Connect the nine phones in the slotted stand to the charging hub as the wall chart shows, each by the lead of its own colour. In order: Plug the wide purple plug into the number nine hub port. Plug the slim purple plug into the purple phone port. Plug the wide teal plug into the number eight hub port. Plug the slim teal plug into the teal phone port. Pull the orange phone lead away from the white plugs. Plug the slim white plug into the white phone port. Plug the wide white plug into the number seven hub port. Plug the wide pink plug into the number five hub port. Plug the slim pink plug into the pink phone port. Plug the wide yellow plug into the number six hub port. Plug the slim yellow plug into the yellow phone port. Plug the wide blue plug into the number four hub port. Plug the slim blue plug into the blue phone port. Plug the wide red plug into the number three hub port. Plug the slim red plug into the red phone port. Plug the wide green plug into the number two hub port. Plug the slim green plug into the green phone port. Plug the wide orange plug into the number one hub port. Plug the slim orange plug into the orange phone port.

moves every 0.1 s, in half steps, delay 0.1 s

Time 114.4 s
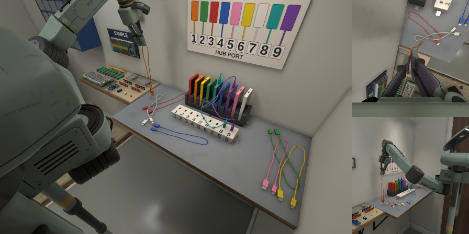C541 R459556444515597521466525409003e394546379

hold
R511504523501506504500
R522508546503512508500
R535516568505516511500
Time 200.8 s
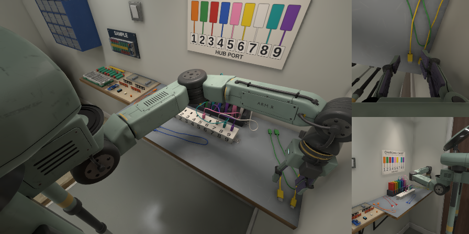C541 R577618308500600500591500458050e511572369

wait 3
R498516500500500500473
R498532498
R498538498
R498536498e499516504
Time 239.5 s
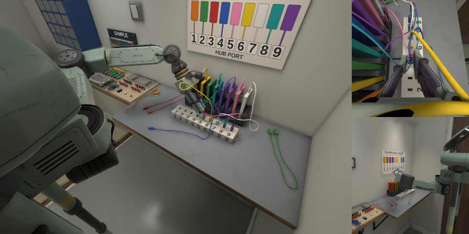C541 R521610391547581465440500420015e405560391

R480500504
R476504505
R482508502
R488514503
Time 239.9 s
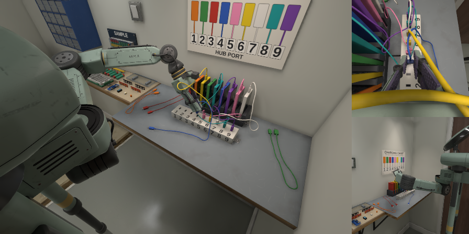C541 R518611391547581465440500420015e402561390

R498516502
R509512507
R515504510
R509500505
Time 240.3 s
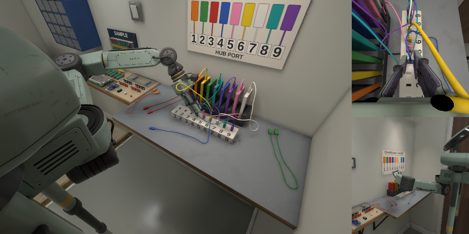C541 R518614392547581465440500420015e401563390

R500500500
hold
R498500500
hold
hold
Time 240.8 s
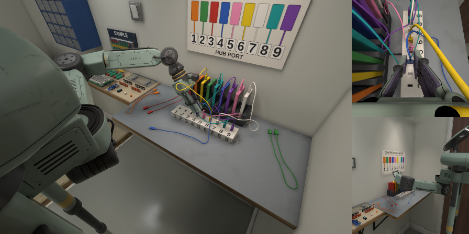C541 R518614393547581465440500420015e402563391

hold
R500504500
R500508500
R500510500
R500510500
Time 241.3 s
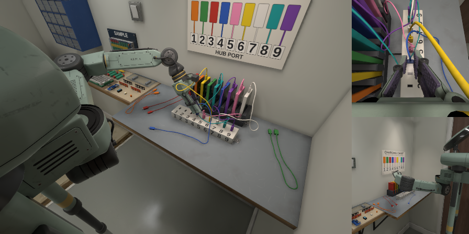C541 R518614393547581465440500420015e402563391

R500512500
R500516500
R500518500e500500500
R500518500
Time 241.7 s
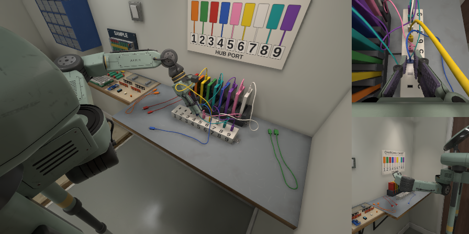C541 R518615393548581465440501420015e402564391

R500518498
hold
hold
R500506500
R500502500498500502510
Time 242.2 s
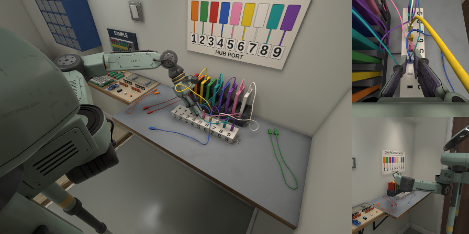C541 R518616393548581465440501420015e402564391

R500502500498500502509
R500502500500500500500
hold
R498496500
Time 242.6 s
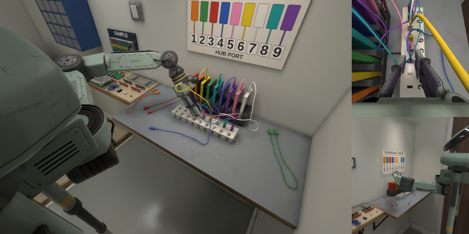C541 R518617393547581465440500420024e402564391

R487484510
R474470519
R469456524503500506500
R469448522507500511500e498452484
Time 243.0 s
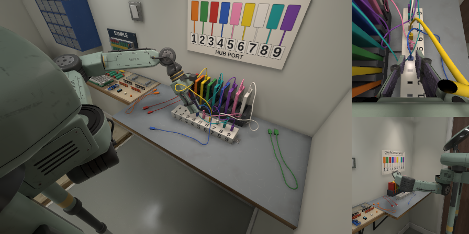C541 R516613395547581465440500420024e400564390

R472442518512500519500e508440485
R473438513517500522500e517452492
R478446503515498520500e512478498
R479460497510496515500e502496500
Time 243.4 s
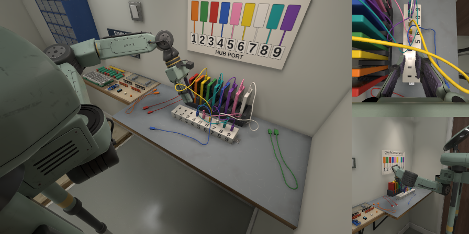C541 R509601399537589473440500420024e401554387

R468478488508496513500e489504495
R453496480510494513526e472508487
R431518468510492517500e454500472
R416536460513490521500
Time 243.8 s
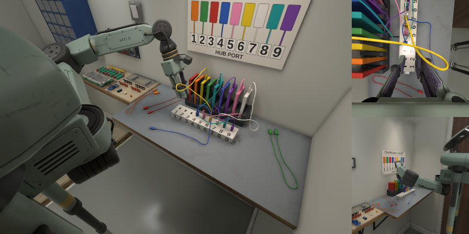C541 R502596396529594481444500417024e398554385

R406546455513490523500
R408550455511490521500
R412552459511490521500
R423550463509490521500e459480451
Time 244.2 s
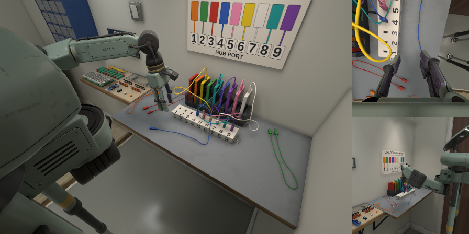C541 R483605387516598492450501413050e385551375

R440546471506492517500
R455544479506494515500
R472536489505496511500e496502497
R487526494503498508500e501512508
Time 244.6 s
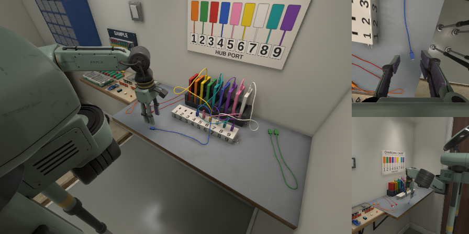C541 R469615381503600499456500410050e378549366

Re501512510
R500504500
hold
hold
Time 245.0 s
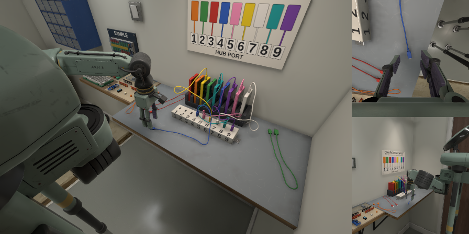C541 R468618380500600500456500410050e378551368

hold
hold
hold
hold
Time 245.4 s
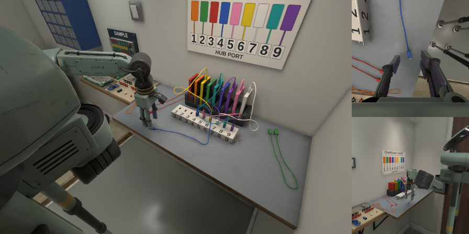C541 R468618380500600500456500410050e378551368

hold
hold
R504516501500488500468
R506532503500478500500
R508540503500476500500
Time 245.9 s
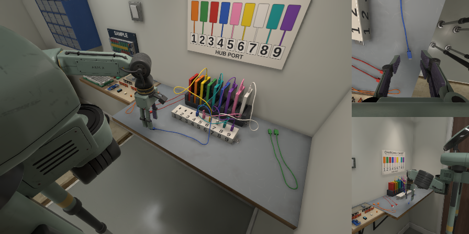C541 R468620381500600500460500409049e379551368

R506540501500478500500
R504532499500486500500
R502524500
R502514500
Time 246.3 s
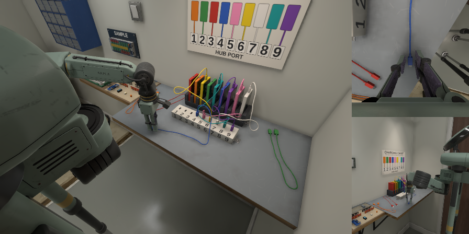C541 R469628381500600500474500404019e381551371

R500506500
hold
hold
R500500500500500500491
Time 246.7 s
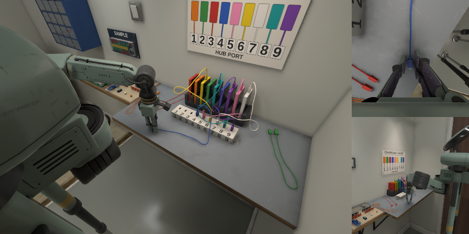C541 R469630381500600500474500403018e381552372

hold
hold
hold
hold
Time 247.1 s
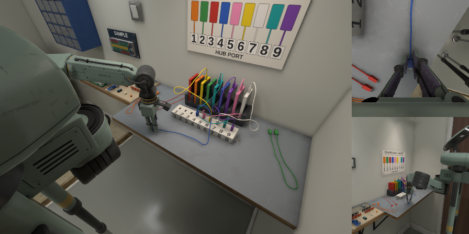C541 R469630381500600500474500403012e381552372

hold
R500482500500506498500
R502462500499516496500
R506448501497536490500
R514442502492556487500e485524496
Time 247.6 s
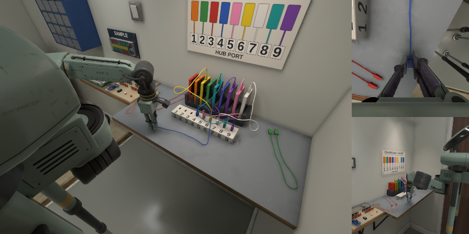C541 R470624381502600500466500406012e380552370

R533442504488570485500e505532522
R551442504486580484500e530538549
R559440505484584484500
R561440504480584488500
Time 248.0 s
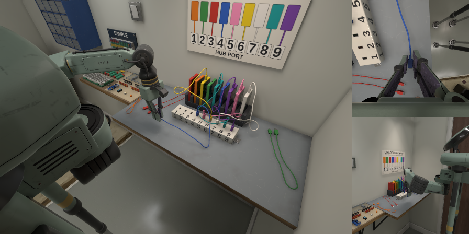C541 R478611382511599487423500436012e381559374

R559444505479582493500
R555450505479580495500
R545474504479576497500e593494549
R535502506480576499500e583472532
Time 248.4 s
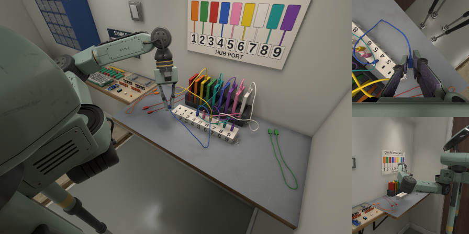C541 R489600383503595468400500491012e399564389

R521534509480576503500e576474525
R514558512480572504500e573486523
R508566513485560506500e565490518
R508564513491550505500e561500517
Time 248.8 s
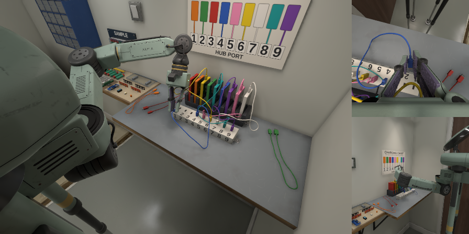C541 R494608385480589458410500543012e415560395

R508556513496530502500e540512513
R510546515498512502500e525506507
R510526517500502500500e520490501
R512506517e516484498
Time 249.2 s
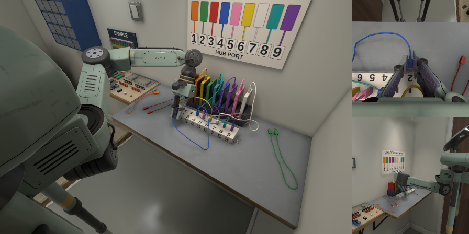C541 R496619388470586459420500560012e425561398

R512492515e514486498
R510484515502500500500
R512484517
R514488516
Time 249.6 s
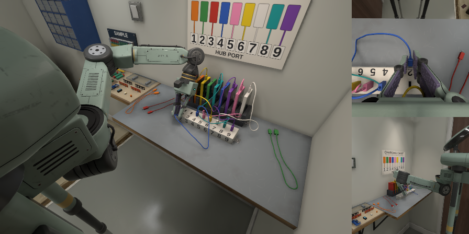C541 R498618391470586459420500560012e428559398

R509494511
R505496505500500500490
hold
R500500500
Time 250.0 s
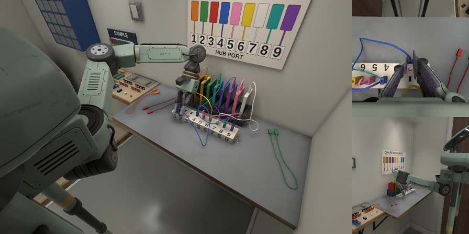C541 R499617393470586459420500560012e430558398

R500500500502500498500
hold
hold
R500478500500496500500
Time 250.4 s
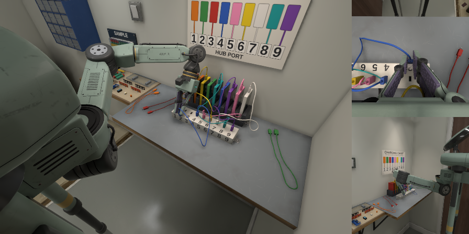C541 R499617393470587460420500560011e429558398

R502452498498488502500
R507428495496472502500e494462487
R519412494496456502500e492452481
R541406487494442503500e498464486
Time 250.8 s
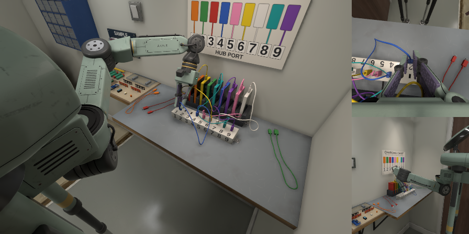C541 R500605392476586455412500547011e428554396

R562402480492434501500e504496499
R574404481492432501500e511516509
R581404486490430499500e515516508
R589414499490428497500e519514508
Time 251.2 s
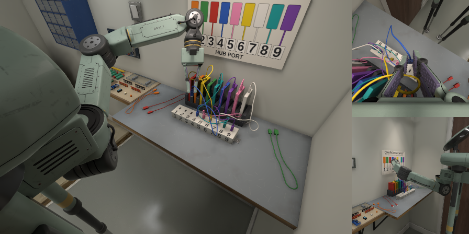C541 R514584389500584445400500501011e429551395

R595426514492426497500e523518509
R601440534492426497500e536522512
R599456546493430495500e535514508
R589472551493438495500e531514506
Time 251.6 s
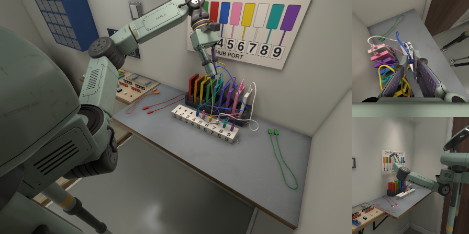C541 R534569393529580448413499450011e436553397

R579486549495448495500e525512505
R564514542497460494500
R546542532499470496500
R529562523502482498500
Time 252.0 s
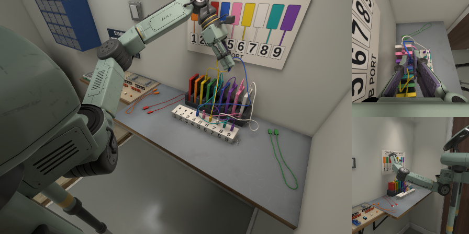C541 R549568402548577458435499424011e442555398

R516570514502492498500
R507560509
R503540506
R502518502
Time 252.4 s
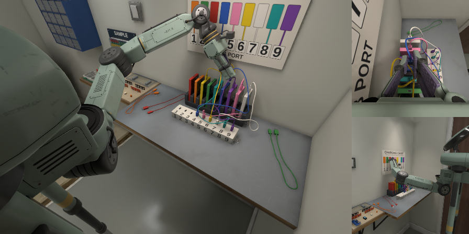C541 R552581405551577462440500420011e440562400

hold
hold
R500502500
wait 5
R490502499e488494498
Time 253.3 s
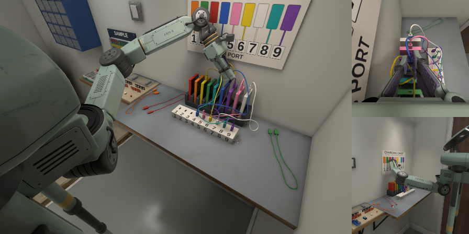C541 R552582405551577462440500420011e440564400

R479504497
R480512499
R490518501
R500516512
